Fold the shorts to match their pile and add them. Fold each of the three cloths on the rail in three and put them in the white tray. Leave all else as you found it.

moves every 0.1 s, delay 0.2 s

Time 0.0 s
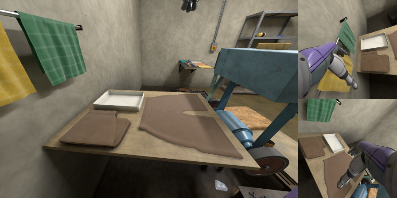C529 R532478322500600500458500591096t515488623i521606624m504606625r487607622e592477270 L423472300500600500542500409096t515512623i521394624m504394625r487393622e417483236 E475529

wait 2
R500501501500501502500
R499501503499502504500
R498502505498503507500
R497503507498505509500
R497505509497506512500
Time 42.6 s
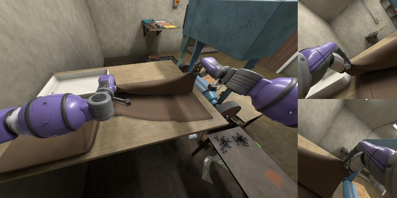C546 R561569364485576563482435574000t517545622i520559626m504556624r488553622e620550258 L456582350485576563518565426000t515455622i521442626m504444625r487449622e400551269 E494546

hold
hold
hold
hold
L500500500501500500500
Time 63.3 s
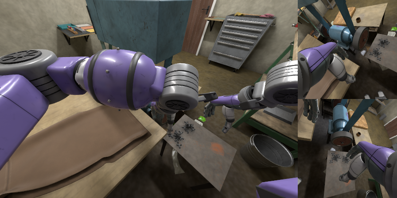C546 R566584302506597475477526594069t515504624i521589625m504589626r488590622e627530244 L517585300507597475523475406070t515496624i521411626m504411625r487410622e444531295 E494546

hold
E502500
E517500
E545500
E576500
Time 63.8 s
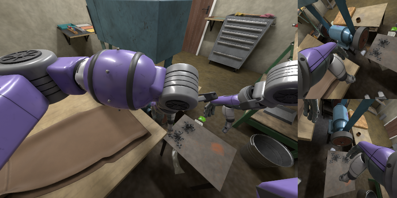C546 R566584302506597475477526594069t515504624i521589625m504589626r488590622e627530243 L517585300507597475523475406070t515496624i521411626m504411625r487410622e444531295 E494546

E598500
E602500
E584500
hold
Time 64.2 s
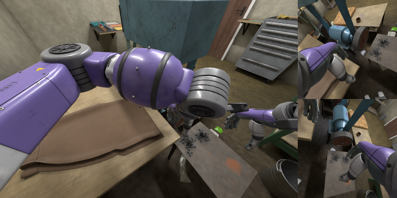C546 R582584284500597474501526597069t515504624i521589625m504589626r488590622e627530211 L534585294500597474499474403070t515496624i521411626m504411625r487410622e462531308 E509546

hold
hold
hold
hold
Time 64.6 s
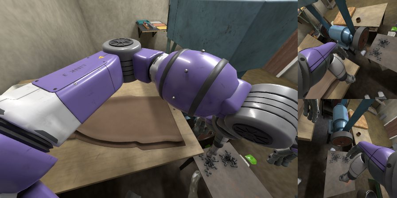C546 R594584259493597475528526592069t515504624i521589625m504589626r488590622e616530177 L550585283493597475472474407070t515496624i521411626m504411625r487410622e486530316 E525546

hold
hold
L496498508500501500500t500495500i500503500m500504500r500503500
L492495518501503500500i500504500m500505500r500504500
L486492528502505499500i500504500m500504500r500504500
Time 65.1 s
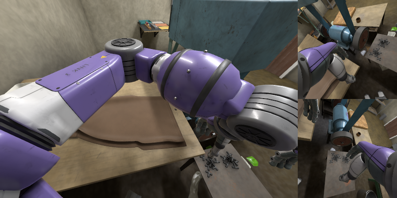C546 R594584258492597475529526592069t515504624i521589625m504589626r488590622e616530176 L551585282493597476471474408070t515496624i521411626m504411625r487410622e486530316 E526546

L481490534502507499500t500493500m500501500
L477489538502507499500t500499500
L475489538502507499500
L474490535502508499500e453493506
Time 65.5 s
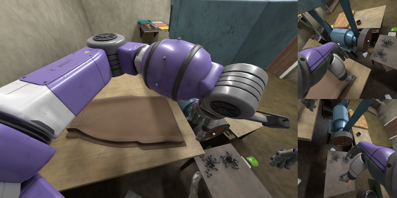C546 R594584258492597475529526592069t515504624i521589625m504589626r488590622e616530176 L544581295492597479463477410059t515489624i521415626m504415625r487414622e475529320 E526546

L472492533502508499500e453494503
L471494530503508499500e455497500
L470495528503508499500e456499497
L470497524502508499500e458499494
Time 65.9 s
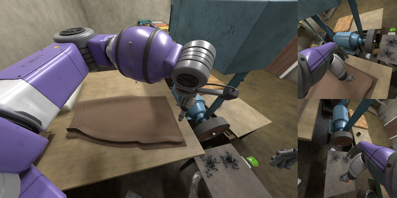C546 R594584258492597475529526592069t515504624i521589625m504589626r488590622e616530176 L532577310491598482453480414060t515490624i521415626m504415625r487414622e456526322 E526546

L468499522502509499500
L465500520502510498500
L462500519502510498500
L458500519502510498500
